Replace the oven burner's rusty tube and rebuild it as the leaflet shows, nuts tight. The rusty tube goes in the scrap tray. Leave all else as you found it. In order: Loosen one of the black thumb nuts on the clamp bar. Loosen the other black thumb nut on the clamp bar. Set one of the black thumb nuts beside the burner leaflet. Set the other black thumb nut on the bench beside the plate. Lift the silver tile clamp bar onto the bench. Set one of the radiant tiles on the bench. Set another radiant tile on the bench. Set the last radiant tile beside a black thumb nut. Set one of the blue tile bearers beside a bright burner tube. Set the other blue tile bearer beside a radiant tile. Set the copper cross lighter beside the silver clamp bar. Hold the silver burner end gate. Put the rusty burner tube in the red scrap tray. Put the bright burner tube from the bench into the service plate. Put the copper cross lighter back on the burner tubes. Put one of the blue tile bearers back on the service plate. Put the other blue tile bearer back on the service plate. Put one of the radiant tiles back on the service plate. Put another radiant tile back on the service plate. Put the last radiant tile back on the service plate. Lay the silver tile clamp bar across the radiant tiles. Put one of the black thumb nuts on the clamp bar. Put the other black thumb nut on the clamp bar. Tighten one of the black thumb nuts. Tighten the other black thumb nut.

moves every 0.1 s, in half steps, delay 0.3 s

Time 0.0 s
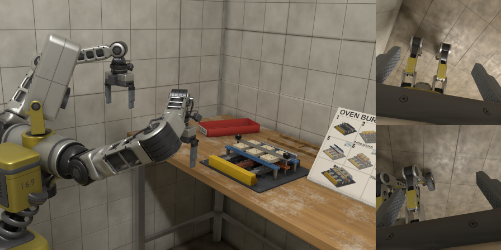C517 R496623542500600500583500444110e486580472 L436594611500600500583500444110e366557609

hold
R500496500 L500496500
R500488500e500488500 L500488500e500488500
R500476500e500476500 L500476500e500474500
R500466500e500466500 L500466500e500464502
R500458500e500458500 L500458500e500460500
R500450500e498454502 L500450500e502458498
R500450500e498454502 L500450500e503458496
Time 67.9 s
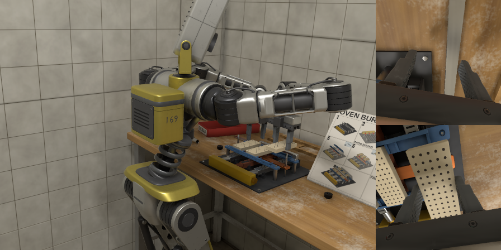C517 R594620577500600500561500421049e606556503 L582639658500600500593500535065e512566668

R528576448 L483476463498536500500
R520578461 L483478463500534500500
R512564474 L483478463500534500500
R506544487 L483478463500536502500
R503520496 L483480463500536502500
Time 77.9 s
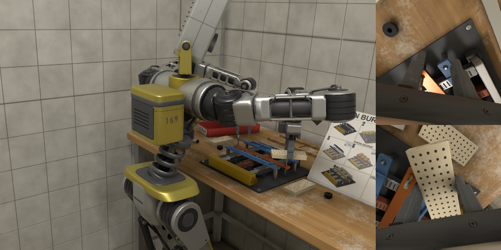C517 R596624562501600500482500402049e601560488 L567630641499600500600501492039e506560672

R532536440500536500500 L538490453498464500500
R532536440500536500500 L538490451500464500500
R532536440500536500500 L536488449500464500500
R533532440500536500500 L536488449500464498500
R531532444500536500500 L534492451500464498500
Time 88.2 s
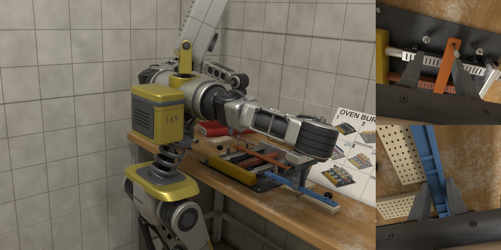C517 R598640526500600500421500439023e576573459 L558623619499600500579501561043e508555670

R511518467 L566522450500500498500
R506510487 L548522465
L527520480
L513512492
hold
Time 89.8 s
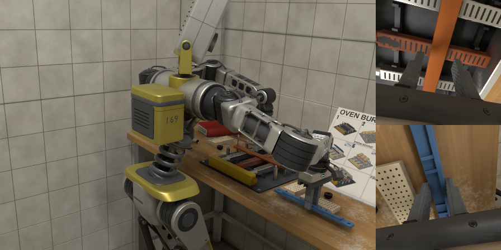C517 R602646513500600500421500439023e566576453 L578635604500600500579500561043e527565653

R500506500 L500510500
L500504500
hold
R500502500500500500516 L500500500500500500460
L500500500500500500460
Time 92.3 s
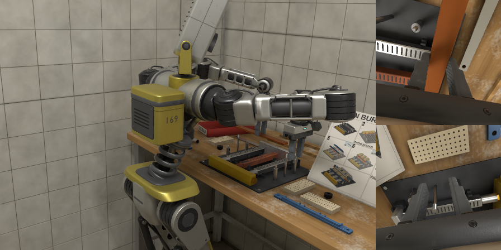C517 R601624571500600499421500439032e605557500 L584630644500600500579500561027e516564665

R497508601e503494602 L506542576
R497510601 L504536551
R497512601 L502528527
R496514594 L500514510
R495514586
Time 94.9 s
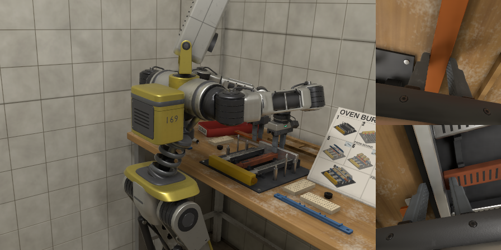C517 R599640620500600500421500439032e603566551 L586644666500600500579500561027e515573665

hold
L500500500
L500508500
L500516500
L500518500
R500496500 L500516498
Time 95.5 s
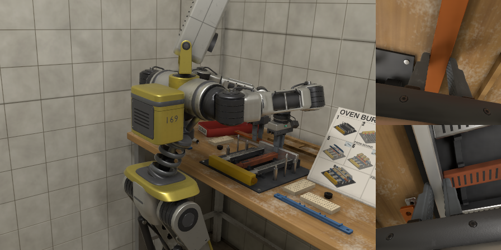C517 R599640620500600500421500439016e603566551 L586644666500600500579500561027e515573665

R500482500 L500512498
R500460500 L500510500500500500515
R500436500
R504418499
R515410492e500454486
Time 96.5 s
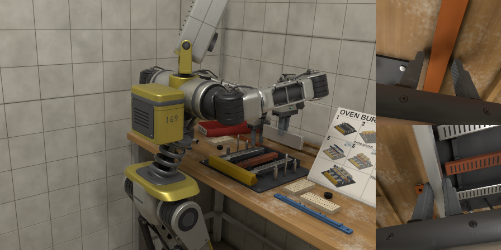C517 R604615618500600500421500439016e603552545 L586649666500600500579500561042e516576664

R545414481 L494462475500486500500
R544412480 L492468458500476500500
R542418480 L490474448500468500500
R539426484 L489478442500464500500
R528442488e491486507 L489480440500464500500e502476498
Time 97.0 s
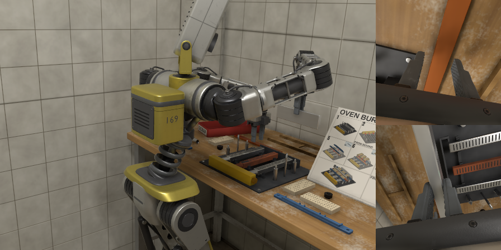C517 R616591612500600500421500439016e602544542 L585642662500600500574500567042e515571666

R518460491e491484505 L489480438500464500500
R509480495e492486501 L489480438498464500500
L489480440498464500500
L488484444500464502500
L488486444500464502500
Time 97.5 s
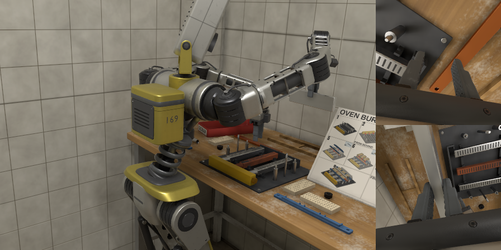C517 R624576608500600500421500439016e599539543 L582636646500600501547499588042e515565666

L486488445500462500500
L486490445500462500500
L486492445500464500500
L486492445500464500500
L484494445498464500500
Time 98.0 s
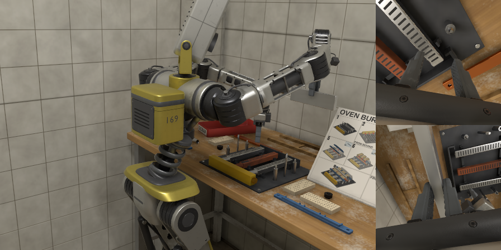C517 R624576608500600500421500439016e599539543 L579632630500600500514500599042e517562663

R500496500 L482496445498464500500
L483496443500464502500
L481496442500464500500
L478496444500464500500
L478498446500464500500
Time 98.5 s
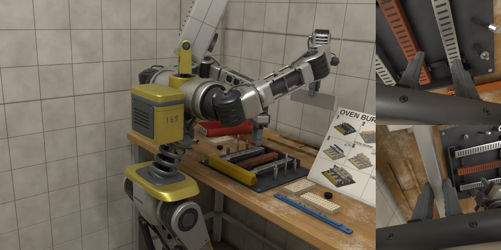C517 R624576608500600500421500439016e599539543 L575631615500600500479500598042e521559659

L478502446500464500500
L477506452500468500500
L481510463500476500500e513494482
L488514476500484500500
L494510489500492500500
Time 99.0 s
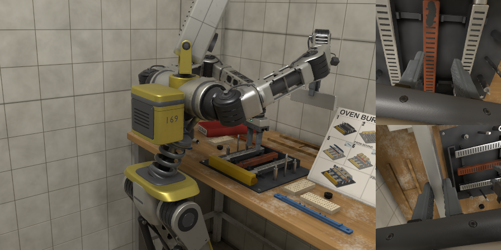C517 R624576608500600500421500439016e599539543 L569631600500600500447500585042e525557654

hold
hold
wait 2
L502512500
L502526500
L502538498
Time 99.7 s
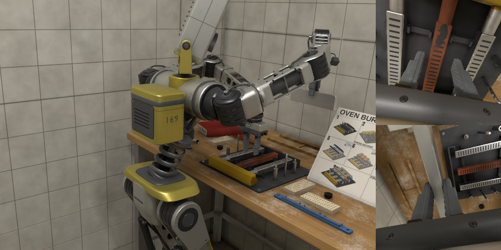C517 R624576608500600500421500439016e599539543 L566633595500600500439500579042e527557652

L500542498
L500536500
L500528500
L500518500
L500510500
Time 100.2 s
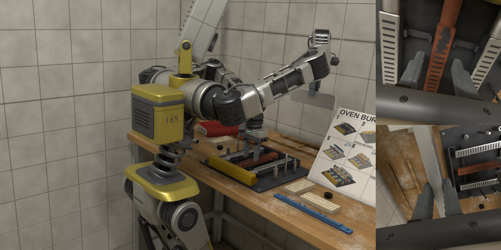C517 R624576608500600500421500439016e599539543 L567641595500600500439500579042e528563651

L500504500
hold
hold
L500498500498500500460
L500498500498500500460
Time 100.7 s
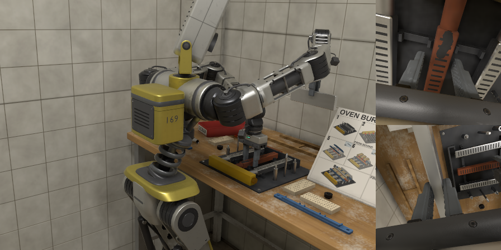C517 R624576608500600500421500439016e599539543 L567645595500600500439500579042e529564650

L498500500500500500472
hold
L502500502
L509500507
L513500510
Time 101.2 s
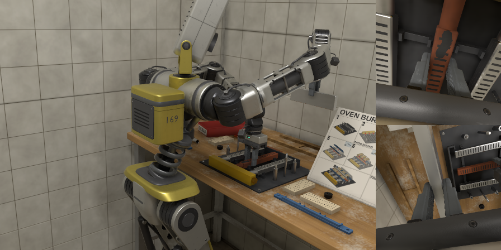C517 R624576608500600500421500439016e599539543 L567645595500600500439500579025e528564651

L513500510
L511490508
L505472505
L501454506
L496442514
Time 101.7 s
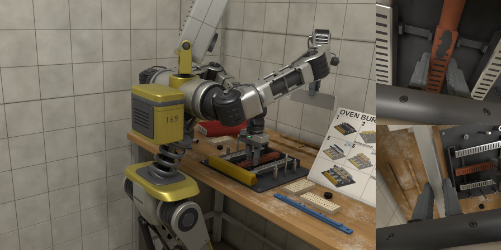C517 R624576608500600500421500439016e599539543 L569645597500600500439500579025e528565651

L495442534500502500500
L491446561500504500500
L487452581500506500500
L486458589500506500500
L484464593500506502500
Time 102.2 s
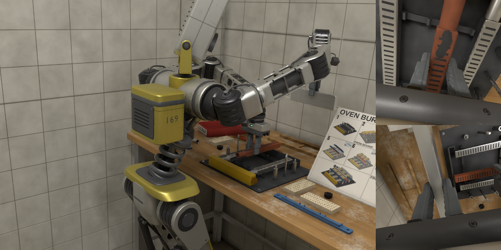C517 R625576608500600500421500439016e599539543 L569632603500600499440500580025e522557657

L483470597500508500500
L483480599502508500500
L483488599502506500500e442494534
L483496599502506500500
L482504600502506498500
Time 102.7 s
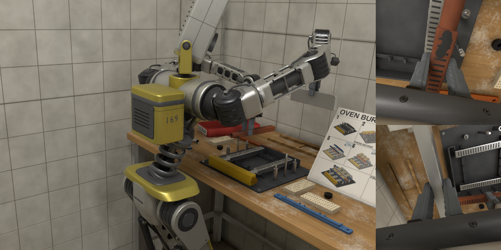C517 R624576608500600500421500439016e599539543 L565622629499600499446501584025e505554671

L480510600500506498500
L481514598500508500500
L483518599502508500500
L483518599502506498500
L483516599502506498500
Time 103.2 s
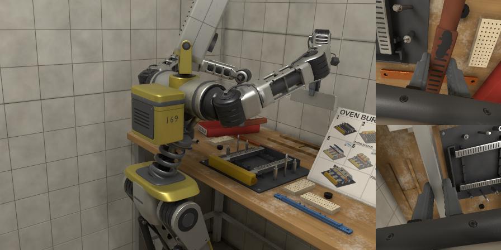C517 R624576608500600500421500439016e599539543 L560623659499600499452501588025e491557678

L481516598502506498500
L483516599500506498500
L483516599500508498500e495508503
L483516595502508500500
L484516589502506498500
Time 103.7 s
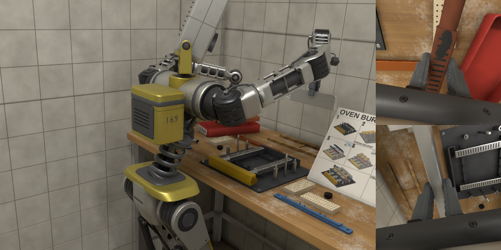C517 R624576608500600500421500439016e599539543 L555628684500600500457500590025e484562681

L487520573502504498500
L490520549
L496514526502502500500
hold
L500500500
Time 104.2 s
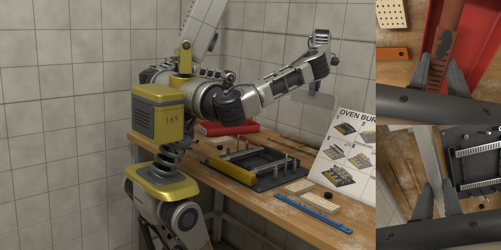C517 R624576608500600500421500439016e599539543 L551634708500600500462500592025e486566681

hold
hold
L500512500
L500528500
L500542500
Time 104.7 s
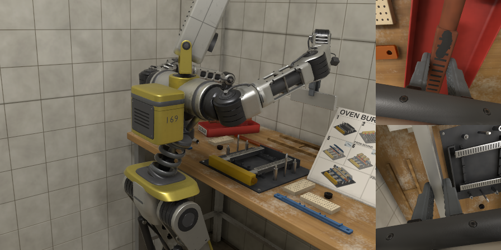C517 R624576608500600500421500439016e599539543 L551635710500600500463500593025e486566681

L500548500500500498500
L500542500
L500530500
L500516500
L500510500500500500517
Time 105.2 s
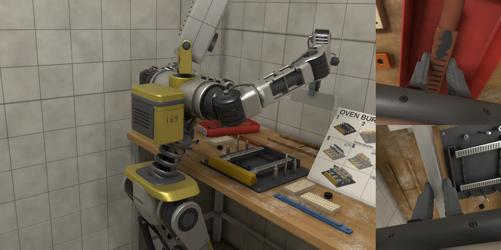C517 R624576608500600500421500439016e599539543 L551646710500600500463500593025e488572680

L500504500
hold
hold
L500496500
L500478500
L498458498
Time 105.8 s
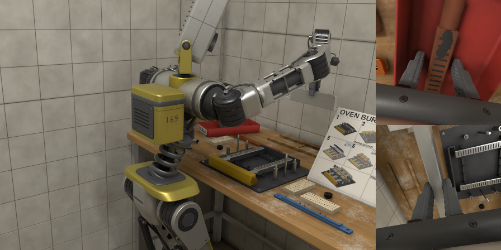C517 R624576608500600500421500439016e599539543 L551649710500600500463500593042e489573680

L496440499500502500500
L494434497500504500500
L481448491500512500500
L466470487500524500500
L454484483500532500500
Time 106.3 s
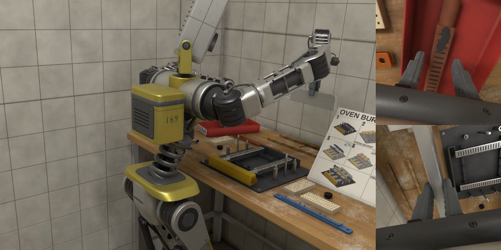C517 R624576608500600500421500439016e599539543 L550639710500600500464500593042e485567681

L450490480500534500500
L447490478498536502500
L447488478498536502500
L446488480500536500500
L446490480500536500500
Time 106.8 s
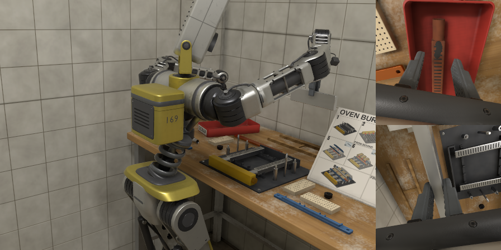C517 R624576608500600500421500439016e599539543 L538632705500600500492500600042e470564683

L448490480500536500500e442490493
L447490478500538500500e445492491
L447490478498538502500e443502489
L446492480498536502500
L446492480500536500500
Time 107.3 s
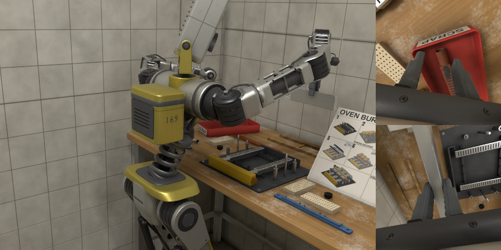C517 R624576608500600500421500439016e599539543 L525629700501600501524499597042e454563682

L447492478500536500500
L447492478500536502500
L448490480500536502500
L450490480500534500500
L452494481498532500500
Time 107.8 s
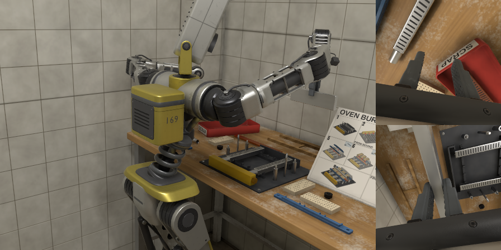C517 R624576608500600500421500439016e599539543 L510627694500600500557499582042e438566677

L464502486498524500500
L477510490500516502500
L489508494500508502500
hold
hold
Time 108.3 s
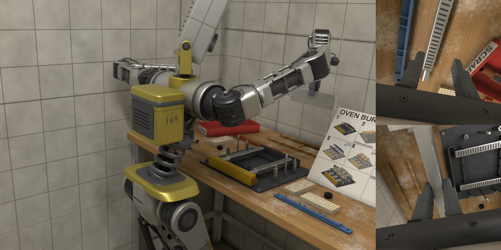C517 R624576608500600500421500439016e599539543 L498625689501600500578499563042e428569672

hold
L500516500
L500534502
L500554502
L500568500
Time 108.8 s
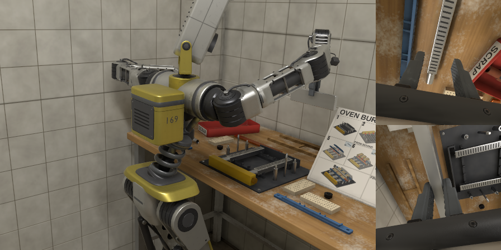C517 R624576608500600500421500439016e599539543 L497627688500600500579500561042e427569672

L500570500
L500562500
L500548500
L500532500
L500520500
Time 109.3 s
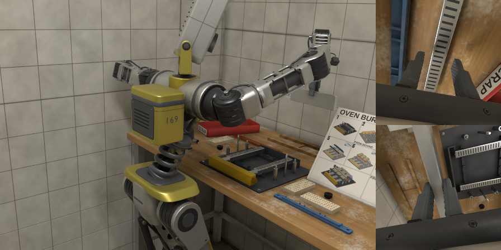C517 R624576608500600500421500439016e599539543 L498645689500600500579501561042e430570674

L500510500
L500504500
hold
hold
L500500500500500500460
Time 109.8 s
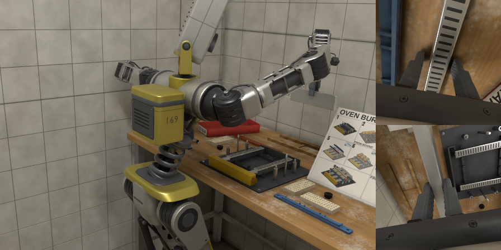C517 R624576608500600500421500439016e599539543 L498650689500600500579500561042e431571674

L498500500500500500460
L498500500500500500475
hold
L500496500
L503482496500502500500
L512466490500506498500
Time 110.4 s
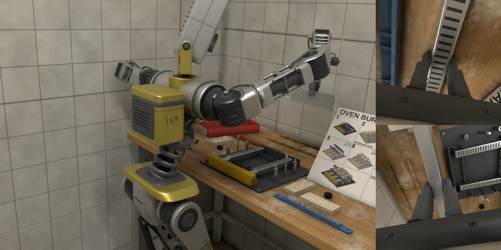C517 R624576608500600500421500439016e599539543 L498650689500600500579500561025e431571674

L529462468500516500500
L546462448500526500500e532486517
L558466438502532500500e547482521
Re498496498 L561470433500536500500e559482525
L561472431500536500500e563486524
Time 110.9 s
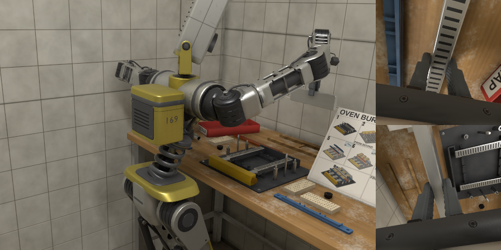C517 R624576608500600500421500439016e599539543 L504642682500600500586500551025e434569676

L563470431500536500500e574482521
L564470429500536500500e582478519
L563468431500536500500e581478514
L563468431500536500500e590480508
L563470431500536500500e591478502
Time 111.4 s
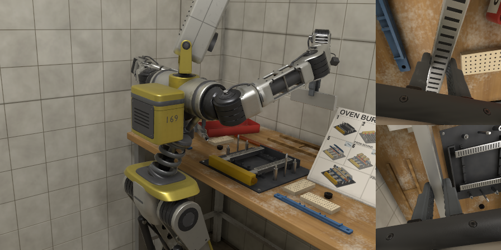C517 R624576608500600500421500439016e599538543 L521634663500600501598500519025e454564682

L563470431498536500500e592478494
L563470431498536498500e593480486
L564472429500536498500e592480482
L564474429500536498500e591486476
L563478431500536500500e588488469
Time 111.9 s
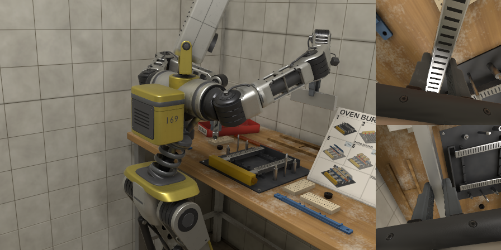C517 R624576608500600500421500439016e599538543 L539626644500600500599500484025e479558681

L561484431500536500500e587488461
L563494431500536498500
L563504433500536498500
L563520433500536500500
L563532433498536500500
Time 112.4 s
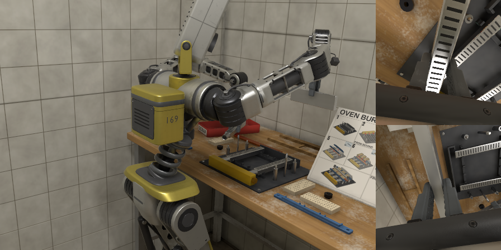C517 R624576608500600500421500439016e599539543 L557622624500600501587500451025e504555672

L560544436498534500500
L553548443500532498500
L539544459500522498500
L522534477500512498500
L509518491500506498500
